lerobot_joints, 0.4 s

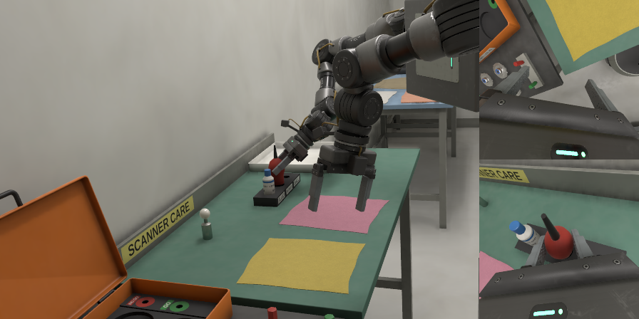R joints 63 67 -123 116 27 -50 -96, 494 -411 88, 77 -5 -63, -6 -100 1, 48. L joints 103 45 -116 115 -65 -12 83, 526 310 211, 26 0 -97, -93 -26 -25, 110. Torso joints 867. Base. Camera 874 1342 625, -14 -95 -27, -98 18 -10
{"right_j1.pos": 63.2, "right_j2.pos": 67.1, "right_j3.pos": -122.9, "right_j4.pos": 116.4, "right_j5.pos": 26.9, "right_j6.pos": -49.6, "right_j7.pos": -95.5, "right_grip.pos": 43, "left_j1.pos": 103.4, "left_j2.pos": 44.8, "left_j3.pos": -116.5, "left_j4.pos": 114.7, "left_j5.pos": -65.0, "left_j6.pos": -12.3, "left_j7.pos": 82.7, "left_grip.pos": 100, "t1.pos": 866.7, "forward.pos": 0.0, "left.pos": 0.0, "turn_left.pos": 0.0}

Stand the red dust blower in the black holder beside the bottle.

{"right_j1.pos": 61.3, "right_j2.pos": 65.8, "right_j3.pos": -123.1, "right_j4.pos": 114.5, "right_j5.pos": 29.9, "right_j6.pos": -48.8, "right_j7.pos": -97.4, "right_grip.pos": 38, "left_j1.pos": 103.4, "left_j2.pos": 44.8, "left_j3.pos": -116.5, "left_j4.pos": 114.7, "left_j5.pos": -65.0, "left_j6.pos": -12.3, "left_j7.pos": 82.7, "left_grip.pos": 100, "t1.pos": 866.7, "forward.pos": -0.1, "left.pos": 0.0, "turn_left.pos": 0.0}
